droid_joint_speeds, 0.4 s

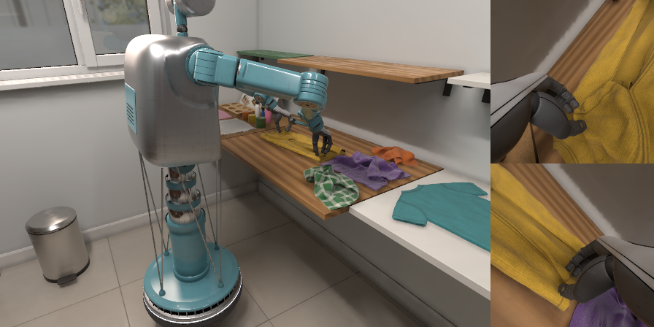R joints 83 37 -109 88 38 -44 75, 574 -190 813, 0 0 -100, 99 11 0, 25, tips 15 27 124, 21 67 125, 4 67 125. L joints 79 28 -101 78 42 -41 60, 607 129 820, 3 -1 -100, -97 25 -3, 25, tips 15 -27 124, 21 -67 125, 4 -67 125. Torso joints 313. Base. Camera -313 -1118 1328, 44 80 -41, 87 -49 -2

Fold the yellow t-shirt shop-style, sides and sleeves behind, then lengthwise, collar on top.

[0.00, -0.02, 0.00, -0.05, 0.03, 0.02, -0.03, 0.75, 0.000, 0.000, 0.000, 0.000, 0.000, 0.000, 0.000, 0.000, 0.000, 0.00, -0.02, 0.00, -0.05, 0.03, 0.02, -0.03, 0.75, 0.000, 0.000, 0.000, 0.000, 0.000, 0.000, 0.000, 0.000, 0.000, 0.000, 0.000, 0.000, 0.000]
